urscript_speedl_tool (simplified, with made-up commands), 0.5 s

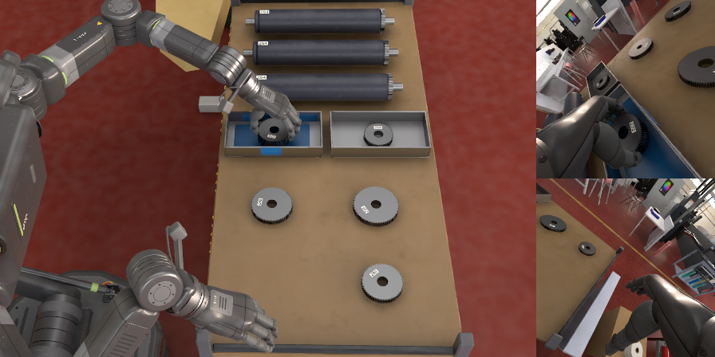R -89 1074 497, 0 100 0, 100 0 -3, 96, tips 15 -12 123, 21 106 124, 4 106 125, -13 107 122, -28 104 102. L -26 1276 1112, 1 100 0, -98 1 20, 73, tips 15 -4 124, 21 -91 126, 4 -93 126, -13 -90 122, -28 -87 109. Camera 1310, -2 80 60, 100 3 0

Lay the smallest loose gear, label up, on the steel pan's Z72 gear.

right: speedl(in_tool([0.000, 0.000, 0.000, 0.00, 0.00, 0.00]), a=5)
right: rq_move(0)
right: set_thumb([0.000, 0.000, 0.000])
right: set_index([0.000, 0.000, 0.000])
right: set_middle([0.000, 0.000, 0.000])
right: set_ring([0.000, 0.000, 0.000])
right: set_little([0.000, 0.000, 0.000])
left: speedl(in_tool([-0.001, -0.001, -0.001, 0.00, 0.00, 0.00]), a=5)
left: rq_move(8)
left: set_thumb([0.000, 0.028, -0.002])
left: set_index([0.000, -0.021, -0.001])
left: set_middle([0.000, -0.021, -0.001])
left: set_ring([0.000, -0.021, -0.001])
left: set_little([0.000, -0.025, -0.009])
